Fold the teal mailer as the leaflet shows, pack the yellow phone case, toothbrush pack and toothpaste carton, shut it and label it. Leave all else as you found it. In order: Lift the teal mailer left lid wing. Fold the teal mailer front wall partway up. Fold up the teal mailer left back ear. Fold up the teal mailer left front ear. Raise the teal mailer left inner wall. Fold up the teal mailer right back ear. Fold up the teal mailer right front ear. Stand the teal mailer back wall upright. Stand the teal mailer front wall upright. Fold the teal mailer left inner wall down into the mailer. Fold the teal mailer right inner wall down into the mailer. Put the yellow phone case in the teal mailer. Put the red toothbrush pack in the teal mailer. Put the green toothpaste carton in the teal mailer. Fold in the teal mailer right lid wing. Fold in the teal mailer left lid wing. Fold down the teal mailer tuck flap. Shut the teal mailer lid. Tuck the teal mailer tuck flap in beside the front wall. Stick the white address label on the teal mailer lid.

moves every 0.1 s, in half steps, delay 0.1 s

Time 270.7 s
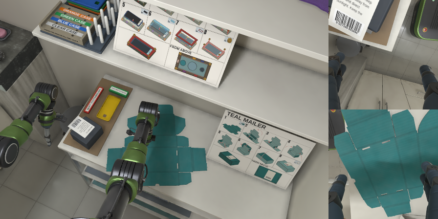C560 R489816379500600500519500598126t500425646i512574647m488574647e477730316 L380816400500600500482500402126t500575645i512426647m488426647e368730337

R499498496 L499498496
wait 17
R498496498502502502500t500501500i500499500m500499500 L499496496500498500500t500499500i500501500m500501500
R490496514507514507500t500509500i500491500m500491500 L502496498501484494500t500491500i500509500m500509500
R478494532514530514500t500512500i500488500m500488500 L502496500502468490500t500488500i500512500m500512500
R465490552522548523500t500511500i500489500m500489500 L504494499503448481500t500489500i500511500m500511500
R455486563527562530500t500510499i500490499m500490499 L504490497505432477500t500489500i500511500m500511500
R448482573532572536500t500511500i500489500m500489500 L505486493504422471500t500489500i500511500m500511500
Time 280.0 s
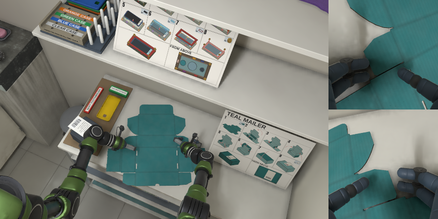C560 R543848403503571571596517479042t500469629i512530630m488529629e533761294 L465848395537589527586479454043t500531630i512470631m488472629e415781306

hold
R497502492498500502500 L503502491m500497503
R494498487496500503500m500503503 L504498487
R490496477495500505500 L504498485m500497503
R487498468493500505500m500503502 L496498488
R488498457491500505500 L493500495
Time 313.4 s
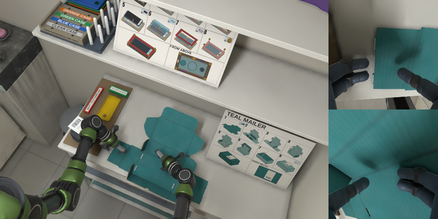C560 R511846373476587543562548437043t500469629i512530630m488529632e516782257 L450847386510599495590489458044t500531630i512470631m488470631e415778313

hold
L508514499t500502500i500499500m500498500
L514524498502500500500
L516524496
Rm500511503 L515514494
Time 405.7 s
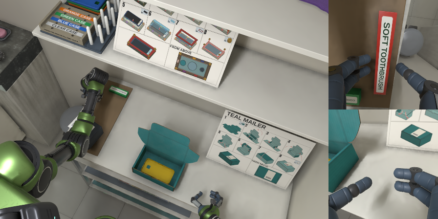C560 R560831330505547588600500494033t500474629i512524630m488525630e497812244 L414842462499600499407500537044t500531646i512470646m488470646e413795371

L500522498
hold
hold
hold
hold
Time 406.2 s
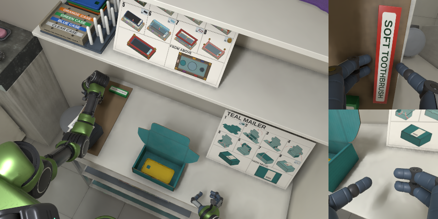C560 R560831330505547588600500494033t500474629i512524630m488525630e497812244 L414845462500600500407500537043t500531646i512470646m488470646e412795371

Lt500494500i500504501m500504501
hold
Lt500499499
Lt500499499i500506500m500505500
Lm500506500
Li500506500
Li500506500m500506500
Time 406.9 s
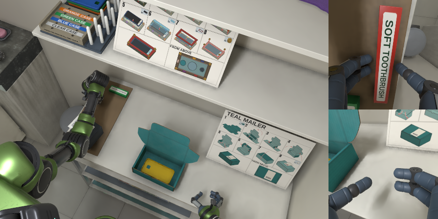C560 R561831330505547588600500494033t500474629i512524630m488525630e497812244 L415845461500600499407500537040t500530645i512472647m488472647e413795371

Li500507499
Li500507499m500506499
Li500507499m500507499
Li500505500m500507499
Li500505500m500506500
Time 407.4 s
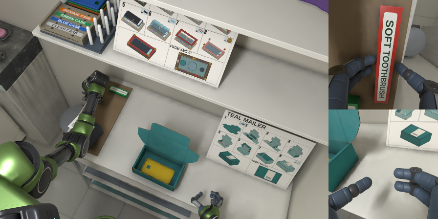C560 R560831330505547588600500494033t500474629i512524630m488525630e497812244 L415845461500600500407500537036t500530645i512480646m488473647e412795371

Li500505500
Li500505500
Li500505500m500502499
Lt500499500i500501500
L496508499500500502500t500495499i500502499m500506499
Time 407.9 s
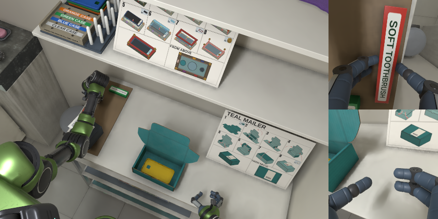C560 R560831330505547588600500494033t500474629i512524630m488525630e497812244 L415845461500600500407500537034t500530645i512485647m488472647e412795371

Lt500491498i500505498m500509498
Lt500490497i500507497m500510498
Lt500492498m500510498
L498496498i500509498m500505499
L498476498
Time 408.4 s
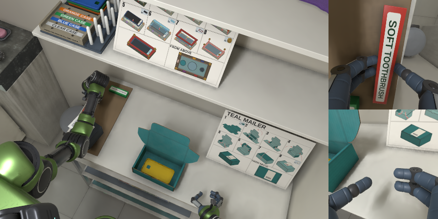C560 R560831330505547588600500494033t500474629i512524630m488525630e497812244 L414845462500600500407500537026t500526644i512484646m488481645e412795371

L506456489500508502500t500493499i500511497m500502500
L520438475503522504500m500503500
L539428450505542507500
L556418427508560511500t500492498i500512496
L566416403510572515500
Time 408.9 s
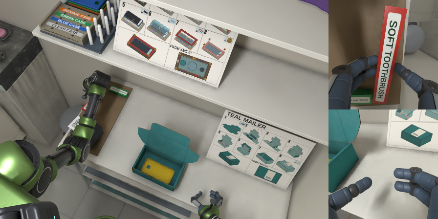C560 R560831330505547588600500494033t500474629i512524630m488525630e497812244 L420833455496600503417496555025t500526645i512484647m488482645e414800363

L570420386514576514500
L566432373516574514500
L560444363514564512500
L555458356514556512500
L555472352512546510500
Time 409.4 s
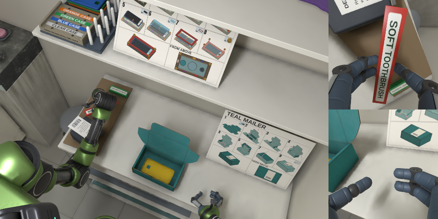C560 R560831330505547588600500494033t500474629i512524630m488525630e497812244 L434819429491598517455480587025t500526645i512484647m488482645e412811338

L557482352511542508500
L563488355511542506500
L572494362510544502500
L585498368512548498500
L599502380510550497500
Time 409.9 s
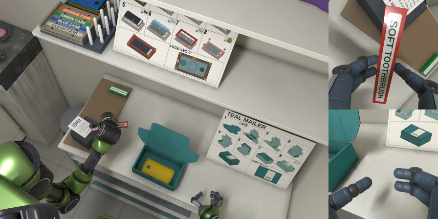C560 R560831330505547588600500494033t500474629i512524630m488525630e497812244 L449816399494595529486470594025t500526645i512484647m488482645e402815316

L611506392507550495500
L621512403505550493500
L629518414503548491500
L634522421501544494500
L639524428497538496500
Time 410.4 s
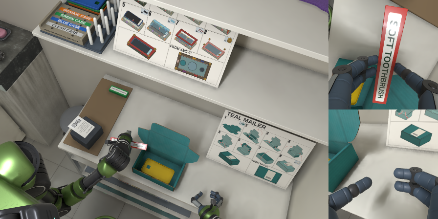C560 R560831330505547588600500494033t500474629i512524630m488525630e497812244 L474819379508594534519465592025t500526645i512484647m488482645e398815313

L642524434498534498500
L641524440498530502500
L627520446498524502500m500503498
L604514454498518502500
L572508467498512500500
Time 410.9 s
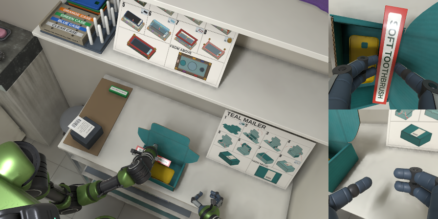C560 R561831330505547588600500494033t500474629i512524630m488525630e497812244 L502823367513594531538466586025t500526645i512485647m488482645e412814317

L537504480498506500500
L515500492
hold
hold
hold
hold
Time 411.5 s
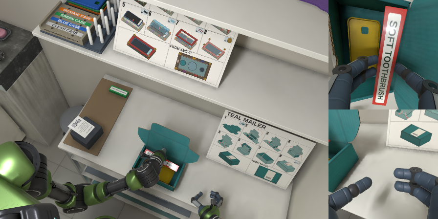C560 R561831330505547588600500494033t500474629i512524630m488525630e497812244 L508824365514595530540467586025t500526645i512485647m488482644e416814317

hold
L496500501
L494500501
hold
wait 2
L498530500
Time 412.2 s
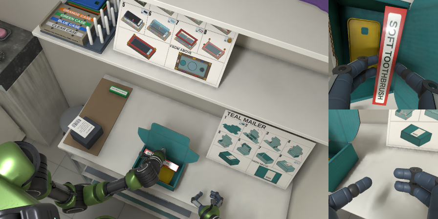C560 R560831330505547588600500494033t500474629i512524630m488525630e497812244 L507824365514594530540467586025t500526645i512485647m488482644e416814317

L498562500500502500500
L498586498
L498586498
L498572498
L496552499
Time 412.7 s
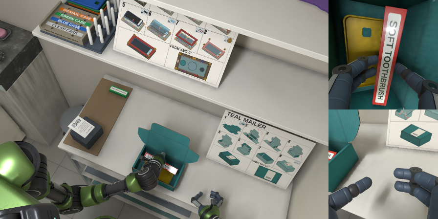C560 R560831330505547588600500494033t500474629i512524630m488525630e497812244 L507839365514595530541467585025t500526645i512485647m488482644e411815316

L498530498
hold
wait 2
L498498500t500494499i500509497m500502500
L498496498t500498500i500503499m500501500
L495484497t500501500i500499500m500499500
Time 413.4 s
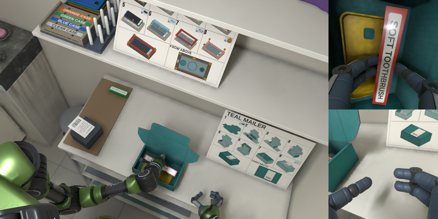C560 R560831330505547588600500494033t500474629i512524630m488525630e497812244 L507843365514595530541467585026t500526645i512485647m488482645e410815316

L495466493t500502500i500498500m500498500
L495436493t500502500i500497500m500497500
L495412491
L487402480i500496500m500497500
L483410470t500499500i500492500m500496501
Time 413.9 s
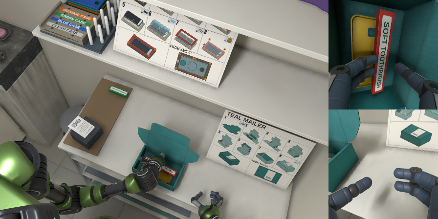C560 R560831330505547588600500494033t500474629i512524630m488525630e497812244 L506832363514594530541467585031t500529645i512481647m488479645e412814316

L484438474t500498500m500496501
Lm500497501
L495490495m500498501
L498496498m500498501
hold
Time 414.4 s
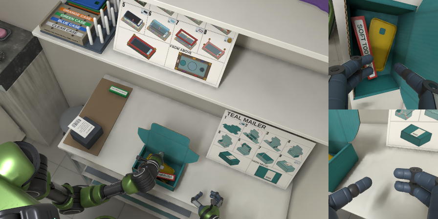C560 R560831330505547588600500494033t500474629i512524630m488525630e497812244 L504822359514595530541467585035t500527645i512474647m488475646e413814316

hold
L489500479493500507500t500508500i500492499m500491500
L482502458488500512500t500515500i500485499m500485500
L475504443482498517500i500487500
L473506439481498519500
L473508439479498521500
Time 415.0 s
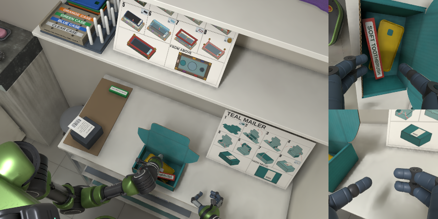C560 R560831330505547588600500494033t500474629i512524630m488525630e497812244 L501823353507597523542476587061t500540645i512461647m488461647e415814315

L473510441481498519500
L477514453486498514500i500499500
L482520464491500507500
L486526476
L487532482498500502500
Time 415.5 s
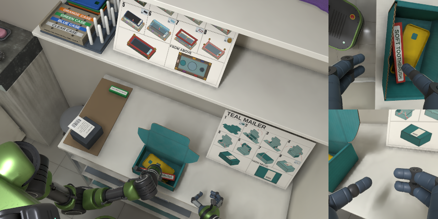C560 R561831330505547588600500494033t500474629i512524630m488525630e497812244 L497826342496599512543490590065t500542645i512459647m488460647e415814315

L490540489
L495548495
L498554498
L498556498
L498550500
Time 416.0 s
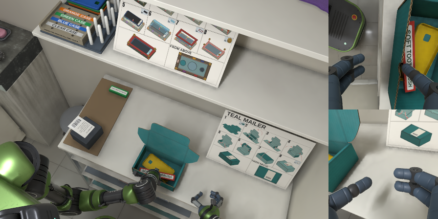C560 R561831330505547588600500494033t500474629i512524630m488525630e497812244 L496836340495599512543491590065t500542645i512459647m488460647e410815314

L498540500
L498532500
L498524498
L498516498
L498508500
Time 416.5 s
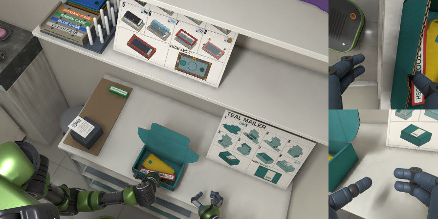C560 R561831330505547588600500494033t500474629i512524630m488525630e497812244 L496844340495599512543491590065t500542645i512459647m488460647e408815314

L499502508
L503500518
L506498523
L506498525
L506498525
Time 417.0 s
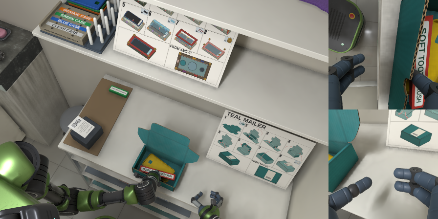C560 R560831330505547588600500494033t500474629i512524630m488525630e497812244 L497844343495599512543491590065t500542645i512459647m488460647e409815315

L504498524
L503498518
hold
hold
hold
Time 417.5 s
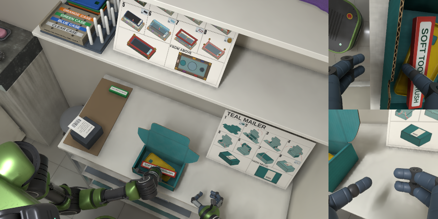C560 R561831330505547588600500494033t500474629i512524630m488525630e497812244 L498844347495599512543491590065t500542645i512459647m488460647e410815315

L498500498
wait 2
L493498497
L490498498
L486498498
L486498502
L491498507
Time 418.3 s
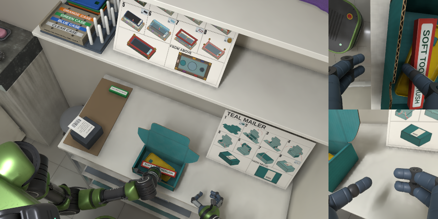C560 R561831330505547588600500494033t500474629i512524630m488525630e497812244 L496844347496599512543491590065t500542645i512459647m488460647e408815315

L498498512
L505500518
L507500519
L509500521
L507498519
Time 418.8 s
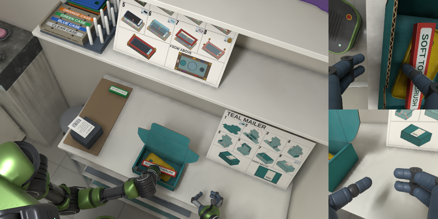C560 R561831330505547588600500494033t500474629i512524630m488525630e497812244 L497844350496599512543491590065t500542645i512459647m488460647e410815315

L504498514
L501496506
L498490498
L495480493
L495462491
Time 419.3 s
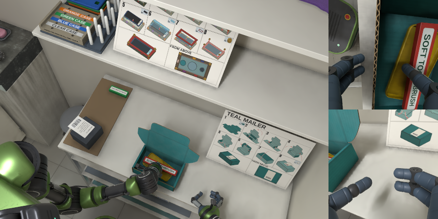C560 R561831330505547588600500494033t500474629i512524630m488525630e497812244 L498844352496599512543491590065t500542645i512459647m488460647e411815316

L495452493
L495460495
hold
hold
hold
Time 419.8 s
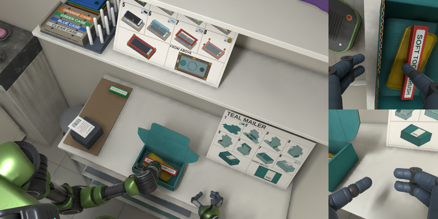C560 R561831330505547588600500494033t500474629i512524630m488525630e497812244 L497837350496599512543491590065t500542645i512459647m488460647e412814316

hold
L498464500t500508500i500492500m500491500
L496434503500498498500t500517500i500483500m500483500
L482424513496482486500t500523500i500476500m500477500
L463436526492462473500t500521501i500480500m500476500
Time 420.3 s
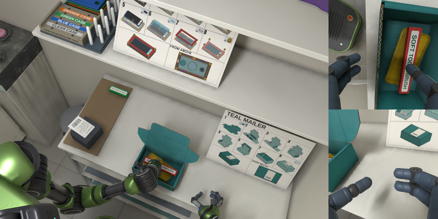C560 R561831330505547588600500494033t500474629i512524630m488525630e497812244 L496828351498599511541491591095t500557646i512444647m488444647e415814316

L445448541486442460500t500515500i500484499m500485500
L435454550482430450500t500508499m500492499
L429458555482424446500t500504499
L431458555480420446500
L435462554478420449500
